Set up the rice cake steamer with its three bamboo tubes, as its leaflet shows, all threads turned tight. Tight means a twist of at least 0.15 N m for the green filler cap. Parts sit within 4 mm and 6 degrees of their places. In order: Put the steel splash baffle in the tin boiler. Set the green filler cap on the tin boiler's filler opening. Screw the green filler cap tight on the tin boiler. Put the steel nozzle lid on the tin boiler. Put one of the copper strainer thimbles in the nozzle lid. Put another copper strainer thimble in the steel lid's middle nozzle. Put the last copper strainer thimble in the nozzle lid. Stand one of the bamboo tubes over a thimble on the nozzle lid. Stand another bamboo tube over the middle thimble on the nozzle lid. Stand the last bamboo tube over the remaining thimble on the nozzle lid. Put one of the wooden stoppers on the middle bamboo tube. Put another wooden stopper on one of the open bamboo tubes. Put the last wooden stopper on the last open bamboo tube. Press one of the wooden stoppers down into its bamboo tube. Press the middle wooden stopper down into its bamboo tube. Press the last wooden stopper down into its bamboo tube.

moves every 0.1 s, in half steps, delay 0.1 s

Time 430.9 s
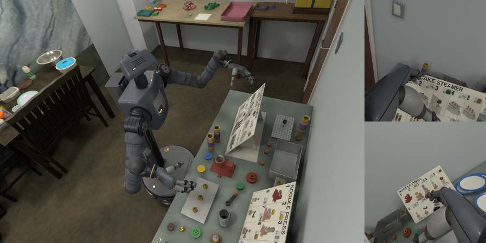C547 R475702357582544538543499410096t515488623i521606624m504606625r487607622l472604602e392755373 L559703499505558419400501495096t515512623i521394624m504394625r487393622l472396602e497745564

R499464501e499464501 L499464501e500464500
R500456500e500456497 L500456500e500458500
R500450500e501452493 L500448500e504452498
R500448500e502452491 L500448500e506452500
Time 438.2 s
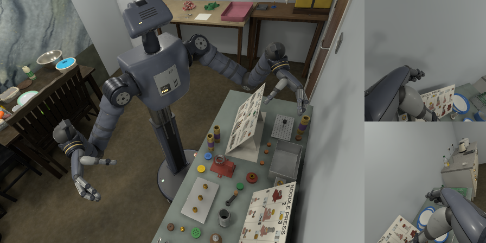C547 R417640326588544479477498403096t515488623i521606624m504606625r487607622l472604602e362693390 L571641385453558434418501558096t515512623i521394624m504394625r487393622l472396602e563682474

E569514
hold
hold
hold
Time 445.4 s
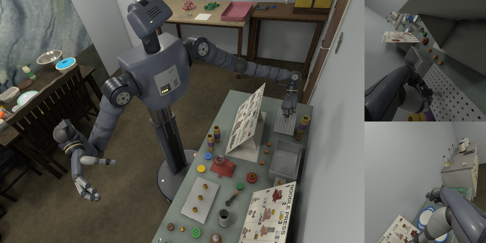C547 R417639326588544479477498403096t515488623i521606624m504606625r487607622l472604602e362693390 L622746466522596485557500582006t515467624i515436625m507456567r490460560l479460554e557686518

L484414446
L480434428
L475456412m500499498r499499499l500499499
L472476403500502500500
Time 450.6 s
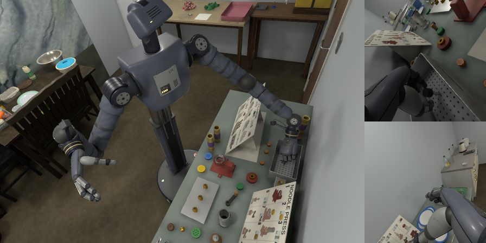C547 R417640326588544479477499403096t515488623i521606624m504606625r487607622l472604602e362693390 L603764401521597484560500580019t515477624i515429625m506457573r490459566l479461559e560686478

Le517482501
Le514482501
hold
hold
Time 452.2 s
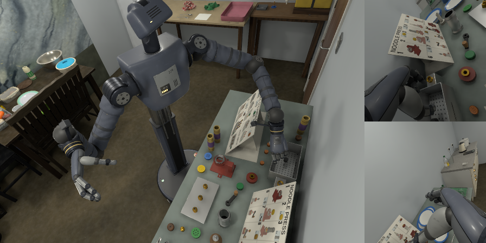C547 R417640326588544479477499403096t515488623i521606624m504606625r487607622l472604602e362693390 L580741392515599497514501599032t515486624i515421625m506457574r490459566l479461559e572670493

L417506463500464507500
L420514464500462507500
L425522468500464507500
L429534471500464507500
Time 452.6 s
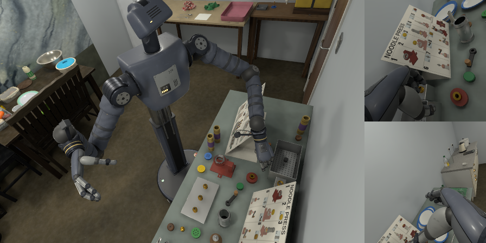C547 R417640326587544479477498403096t515488623i521606624m504606625r487607622l472604602e362693390 L564743385511599500491501600032t515486624i515421625m506457574r490459566l479461559e566680488

L432546473500464507500
L438558474499466505500
L443564476499466505500
L445570479497466507500e437546465
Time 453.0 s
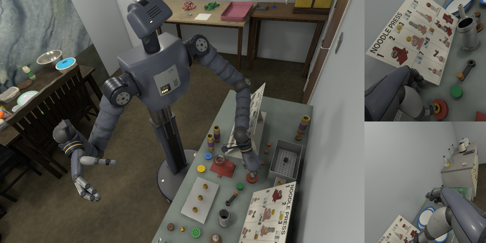C547 R417640326587544479477499403096t515488623i521606624m504606625r487607622l472604602e362693390 L547755378504600501462500592032t515486624i515421625m506457574r490459566l479461559e554693480

L452570482496470505500
L469560488498478504500
L484544493499486503500
L496524498
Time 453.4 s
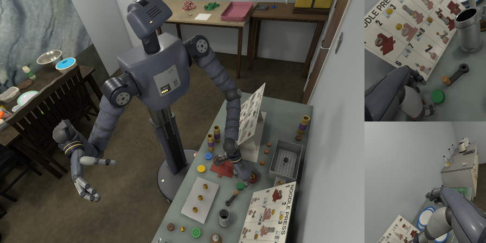C547 R417640326588544479477499403096t515488623i521606624m504606625r487607622l472604602e362693390 L538769375500600500444500583032t515486624i515421625m506457574r490459566l479461559e541701473

L500508500500498500500
hold
hold
L501516502t500497500i500503500
L501534502t500495500i500504500
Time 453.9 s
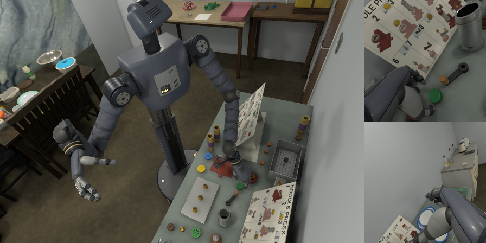C547 R417640326588544479477498403096t515488623i521606624m504606625r487607622l472604602e362693390 L538771375500600500442500582032t515486624i515421625m506457574r490459566l479461559e539702472

L498538501t500498500i500503500
L497532499t500496500i500503500m500500499
L500526500t500498500m500499500
L500518500t500496500i500504500
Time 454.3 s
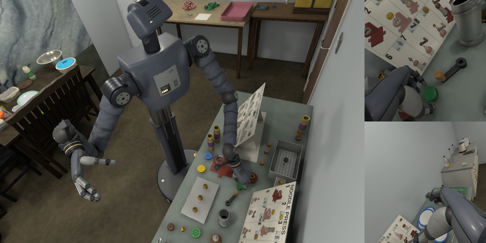C547 R417640326588544479477499403096t515488623i521606624m504606625r487607622l472604602e362693390 L538778375500600500442500582027t515482624i515424625m506457574r490459566l479461559e536704471

L500508500t500496500i500504500m500500501
Lt500496500i500504500
Lt500496500i500504500
Lm500500499
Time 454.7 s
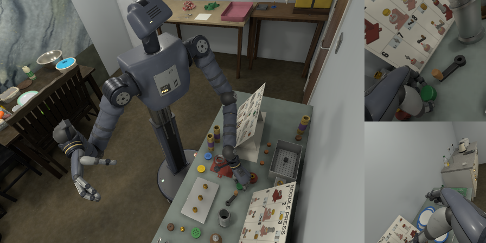C547 R417640326588544479477499403096t515488623i521606624m504606625r487607622l472604602e362693390 L538780375500600500442500582021t515478624i515427625m506457574r490459566l479461559e535704470

Lt501493498i501508498m500500497r500500498l500499498
Lt501488497i501512497r500500497l501500497
L503496501m500500497l501499497
L504476500500498500500t501487498i501512498m500500497r500500497l501499498
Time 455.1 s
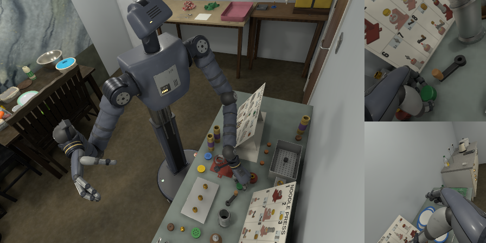C547 R417640326588544479477499403096t515488623i521606624m504606625r487607622l472604602e362693390 L538780375500600500442500582019t515477624i516429625m506457572r490459564l479461558e535704470

L511452498500494500500m500500497r500500497l500500498
L527436495500484500500m500500497l500500498e523488503
L548430494500472500500m500500497r500500497l500500498e523484496
L560432492500466500500e519484489
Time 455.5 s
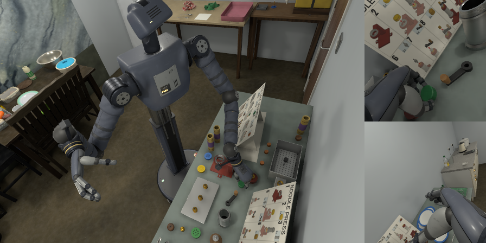C547 R417640326588544479477499403096t515488623i521606624m504606625r487607622l472604602e362693390 L541771374500600500437500578019t515476624i515429625m506457568r490460561l479460555e538703471

L562438491500466500500m500500497r500499497l500499498
L562444491500466500500
L564450490500466500500
L567458490500464500500t500488497m500499498r499499498l500499499
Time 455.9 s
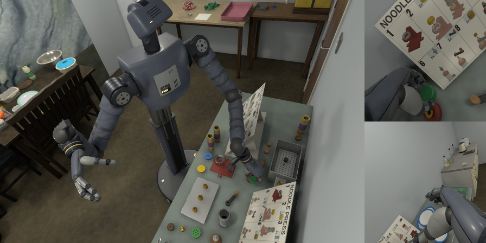C547 R417640326588544479477499403096t515488623i521606624m504606625r487607622l472604602e362693390 L554757372500600500419500559019t515476624i515429625m506457565r490459558l478459552e542699468

L571466490502464499500
L575478490502466499500
L579486488500466500500
L580496489499466498500
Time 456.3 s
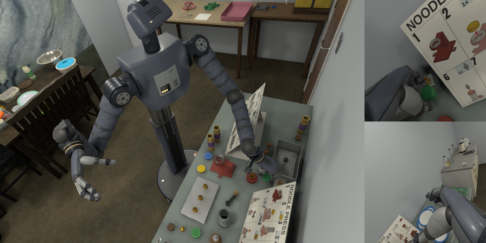C547 R417640326588544479477498403096t515488623i521606624m504606625r487607622l472604602e362693390 L570750370500600500407500536019t515476624i515429625m506456563r490458556l478458551e543695460

L574504491499468498500
L551514492500476500500
L527520495500484500500
L509514499501492497500
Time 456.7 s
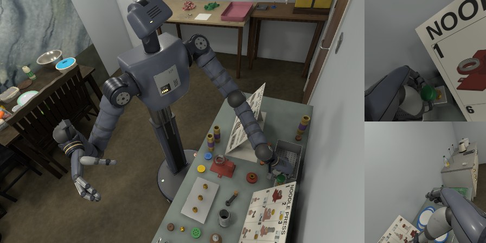C547 R417640326587544479477498403096t515488623i521606624m504606625r487607622l472604602e362693390 L585751368499600500401499513019t514476624i515429625m506456563r490458556l478458551e542689450

hold
L500500500
hold
hold
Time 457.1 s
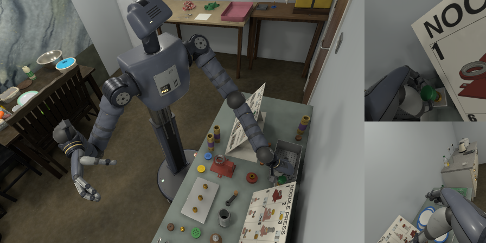C547 R417640326588544479477498403096t515488623i521606624m504606625r487607622l472604602e362693390 L586753368500600500400500510019t514476624i515429625m506456563r490458556l478458551e541688447

L499514498
L499528498
L497528499t502489497m500499500r500499500
L498522501
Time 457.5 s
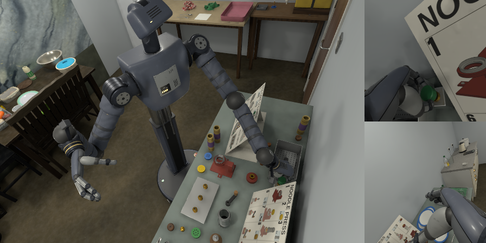C547 R417640326588544479477499403096t515488623i521606624m504606625r487607622l472604602e362693390 L586756368500600500400500510019t514476624i515429625m506456563r490458556l478458551e540688446

L500520500
L501518502
hold
hold
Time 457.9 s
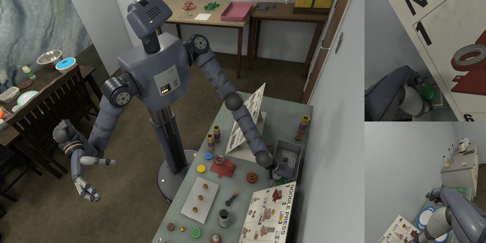C547 R417640326588544479477499403096t515488623i521606624m504606625r487607622l472604602e362693390 L586761368500600500400500510020t515477624i515429625m506455563r490457556l478458551e538687444

hold
L500502500498544501500e532518549
L500502500499588503500
L501500502501602502500
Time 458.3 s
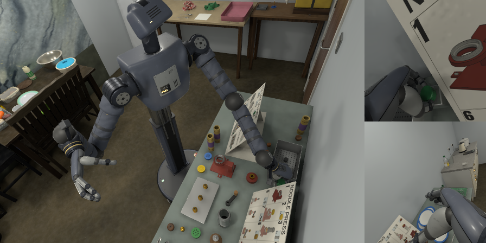C547 R417640325588543479477499403096t515488623i521606624m504606625r487607622l472604602e362693390 L586761367500600500403500523020t515477624i515429625m506455563r490457556l478458551e540689448

L501502502500598500500
L498502501498584501500
L498502501498572501500
L500502500500564500500t499489498i501511497
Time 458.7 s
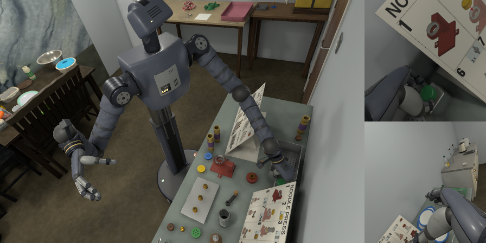C547 R417639326588544479477498403096t515488623i521606624m504606625r487607622l472604602e362693390 L586761368500600500441500581020t516477624i515429625m506455563r490457556l478458551e550689461

L500500500500544500500t500495499i501505499
L500500500498520501500t501500500i500499500
L500500500499488503500t500502500i500498500
L500500500501456502500t500503500i500497500
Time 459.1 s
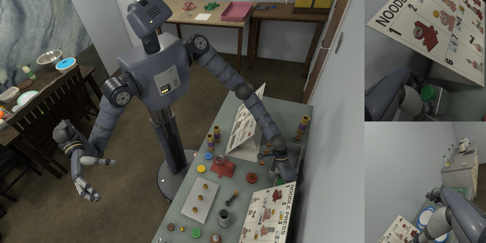C547 R417640326588544479477499403096t515488623i521606624m504606625r487607622l472604602e362693390 L586761368500600500470500595021t516478624i515428625m506455563r490457556l478458551e553686461

L497500499502438499500
L499500498499428498500i500498500
L502498499499416498500
L502498499500408500500t500501500m500501505r500501502l501502502
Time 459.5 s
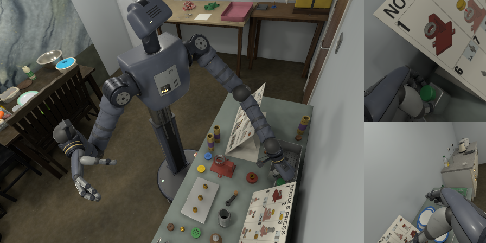C547 R417640326588544479477499403096t515488623i521606624m504606625r487607622l472604602e362693390 L586761368500600500434500575025t516480624i515425625m506455563r490457556l478458551e549690461

L502498499502400499500m500500506r500502506l500501503
L500498500501414497500t499496500i500504500m500501510r500502509l501502508
L497498499501454497500
Li500505500
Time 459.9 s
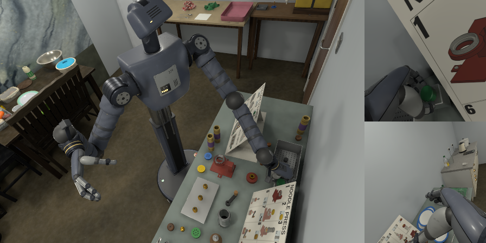C547 R417640326587544479477498403096t515488623i521606624m504606625r487607622l472604602e362693390 L586761368500600499401500517025t516480624i515425625m506456570r490459562l478460555e539689446

Lt500501500i501500500
Lt500497500i501504500
L501500502500502500500t500492499i501509499m500500497r500500497l500500498
L500500500500518500500t500488498i501513498
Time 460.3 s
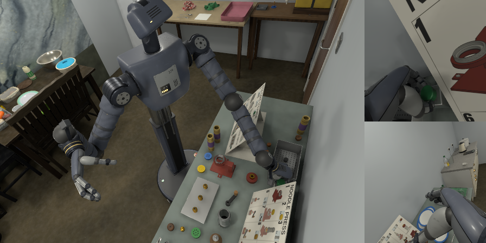C547 R417639326587544479477498403096t515488623i521606624m504606625r487607622l472604602e362693390 L586761368500600500401500511022t515479624i515427625m506456574r490460566l479461560e538688444

L500500500501556502500m500500497r500500497l501500497
L500502500501588502500t500487497i501513497m500500497r500500497l501499497e551518577
L501502502500598500500m500500497
L501500502498592501500t501487497m500500497r500500497l500500498
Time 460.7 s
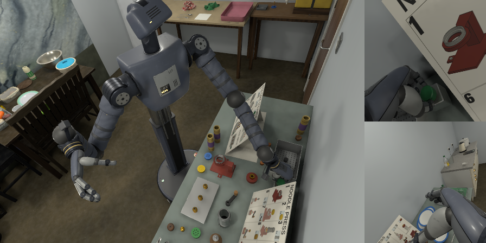C547 R417640325588543479477499403096t515488623i521606624m504606625r487607622l472604602e362693390 L586761367500600501412500547020t515477624i515429625m506456570r490460562l479460556e544691454

L500500500498580501500i502513497m500500497r500499497l500500498
L500502500500570500500
L500500500500560500500t499491498i502510498m500500498r500500498
L501500502498536501500t500497500i501503500m500500501r500501501
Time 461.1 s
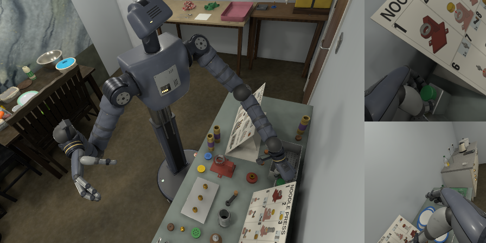C547 R417640326588544479477499403096t515488623i521606624m504606625r487607622l472604602e362693390 L586761368501600501455500589019t516477624i515429625m506456566r490459559l479460554e552688462

L500500500498510501500t500501500i500499500l500500501
L498500501501476502500t500502500i499498500
L498502501501448502500t500503500i500497500
L500500500500434500500i500497500
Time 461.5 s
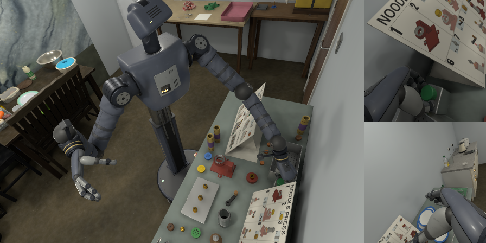C547 R417640326588544479477498403096t515488623i521606624m504606625r487607622l472604602e362693390 L586761368500600500463500593022t516479624i515427626m506456567r490460560l478460554e553687461

L502498499499422498500
L502498499499412498500t500501500m500500502r500500502l500500501
L499500498500404500500t499501500m500500504l501501503
L499500498502400499500t498498500i500503500m500500507r500500506l501501505
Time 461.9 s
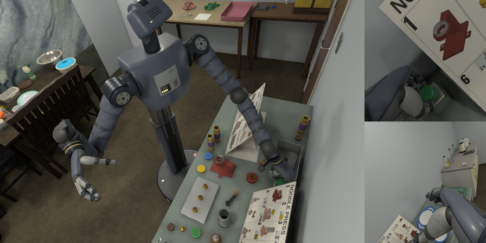C547 R417640326587544479477498403096t515488623i521606624m504606625r487607622l472604602e362693390 L586761368500600499418500558026t517481624i515424626m506456568r490460560l478460555e546691458

L499498498502428499500t498495500i500506500
L499498498502470499500t499495500i500506500
Lt500496500i500506500
Lt501498500i501504499
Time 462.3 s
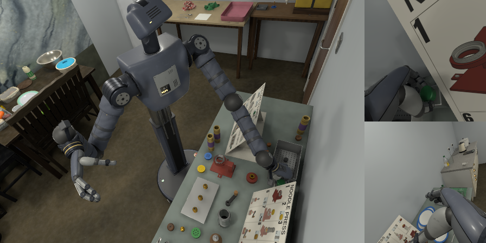C547 R417640325588544479477499403096t515488623i521606624m504606625r487607622l472604602e362693390 L586761367500600500401500511021t515478624i515428626m506456574r490460566l479461559e537688444

L501500502500502500500t501493499i501509498m500500498r500500498l500500498
L498500501500504500500t501487497i502513497m500500497r500500497
L498500501500532500500m500500497l501500497
L500500500500572500500t500486497i501514497m500500497r500500497
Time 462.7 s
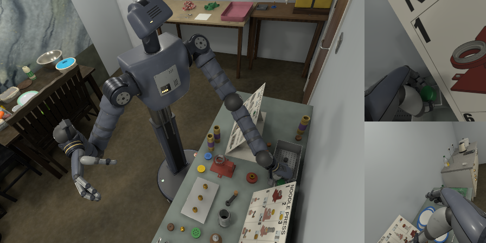C547 R417640326587544479477498403096t515488623i521606624m504606625r487607622l472604602e362693390 L586761368500600500401500512020t515478624i515430625m506456573r490460564l479461558e537688444

L501500502500594500500m500500497r500500497l501499497e552516579
L501500502500596500500m500500497r500500497
L501502502498588501500m500500497r500500497l500500498
L500500500498574501500m500500497r500499497l500500498
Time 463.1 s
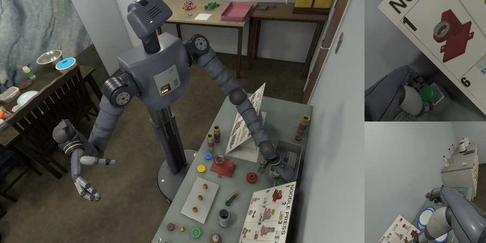C547 R417639326588544479477498403096t515488623i521606624m504606625r487607622l472604602e362693390 L586761368500600501426500568019t516477624i514429626m506456569r490460561l479460555e547691459

L501500502500566500500
L501500502500552500500t500493499i502508499r500500499
L501500502498528501500t500499500i500501500m500500501r500501501l500500501
L501500502499496503500t500501500i500499500m500500502
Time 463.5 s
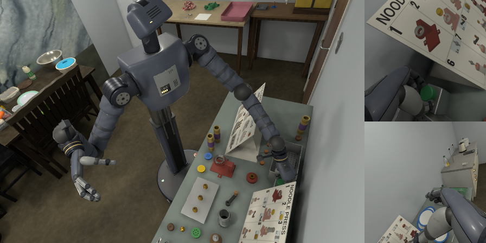C547 R417640326588543479477499403096t515488623i521606624m504606625r487607622l472604602e362693390 L586761368501600500467500594019t516477624i514429626m507456566r490459558l479460553e552687461

L500500500501462502500t500503500i500498500r500500501
L500500500502440499500t500504500i500497500
L500500500499430498500t500504500i500497500
L500500500499418498500t500502500i500497500r500500501
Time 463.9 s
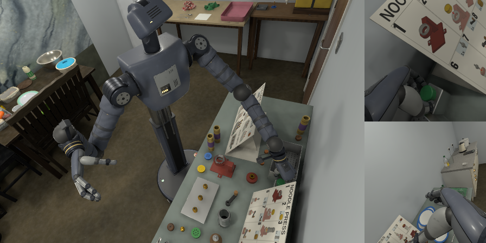C547 R417640326588544479477498403096t515488623i521606624m504606625r487607622l472604602e362693390 L586761368500600501448499585024t516480624i514426626m506456568r491460559l479460554e551689461

L501500497500408500500m500500503r500500503l500500502
L499500498500402500500m500500505
L499498498502408499500t499494500i500507500m500500506r499500505l500501505
L499498498502446499500t499495500
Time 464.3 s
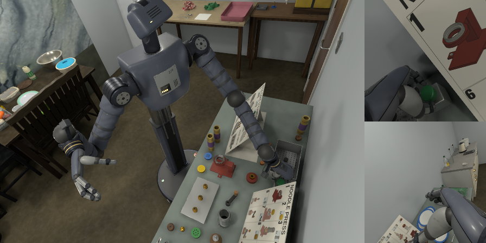C547 R417639326587544479477498403096t515488623i521606624m504606625r487607622l472604602e362693390 L586761368499600499406499534027t516482624i514423626m506456571r491460562l478460556e541691452

Lt499495500i500507500
L499500503502500499500t500499500
Lt501495499i501508498m500500499l501500500
Lt501490498i502513497m500500497r500500497l501499498
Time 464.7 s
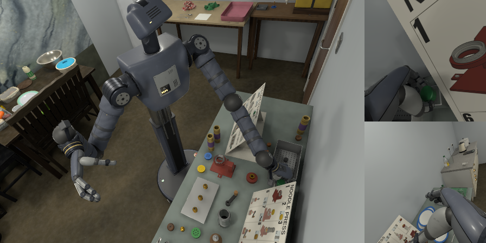C547 R417640326588544479477499403096t515488623i521606624m504606625r487607622l472604602e362693390 L586761367500600500401500512021t515478625i514429626m507456574r490460566l478461559e537688444

Lt500487497i502515496
L498500501500510500500t500487497m500500497l501500497
L500500500500546500500t500487497m500500497r500500497l501500498
L500500500500582500500m500500497l501500498
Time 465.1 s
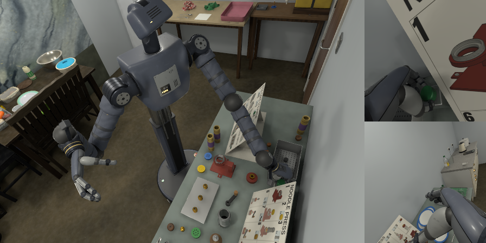C547 R417640325588544479477499403096t515488623i521606624m504606625r487607622l472604602e362693390 L586761368500600500401500515019t516477624i515430626m507456571r490460563l479461557e537689445

L499500503498596501500m500500497r500500497l500500498e553512576
L499500503498596501500
L500500500500584500500i502515496m500500497r500499497l500500498
L500500500501572502500
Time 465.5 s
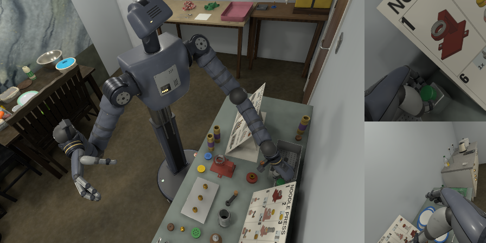C547 R417639326588544479477498403096t515488623i521606624m504606625r487607622l472604602e362693390 L586761368500600500431500573019t516477624i515430626m507456567r490460560l479461555e547691460

L501500502499564503500t500490498i502512497m500500498
L501500502498540501500t500496499i501505499m500500501r500500501
Lt500501500i500499500m500500502r500501501l500500501
L500500500500478500500t500502500i500498500r500501501
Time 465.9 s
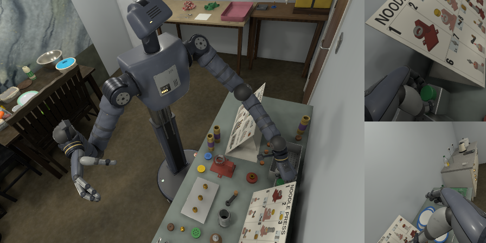C547 R417640326588544479477499403096t515488623i521606624m504606625r487607622l472604602e362693390 L586761368500600500469500595020t516477624i514430625m507456565r490460558l479461553e552687461

L500500500500448500500t500503500i500497500
L500500500500436500500t500504500i500496500
L500500500500424500500t500502500
L499498498500412500500t500501500m500500502r500500502l500500502
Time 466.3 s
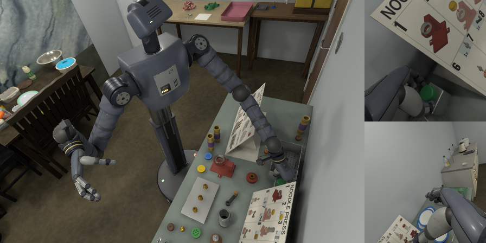C547 R417640326588544479477499403096t515488623i521606624m504606625r487607622l472604602e362693390 L586762368500600501442500582025t516480624i514426625m507456567r490461559l478461554e549690461

L499498498499404498500m500500504l501500503
L499500498499400498500t499499500i501501500m499500507r500499506l501500504
L499500498502424499500t499495500i501506500l501500504
L499498498502466499500
